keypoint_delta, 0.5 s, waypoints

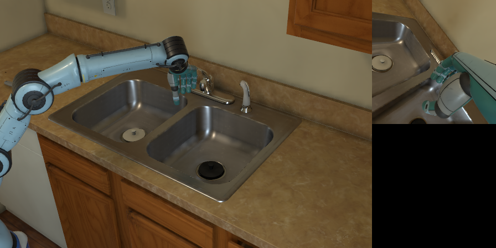R -59 847 1424, 1 100 0, 12 0 99, 56, tips 18 19 148, 25 93 149, 5 93 149, -15 94 145, -34 95 130. Camera 1907, -2 56 83, 100 4 0

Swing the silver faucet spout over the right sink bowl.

R478456419495499459505500538t500479500i500521500m500521500r500522500l501520497
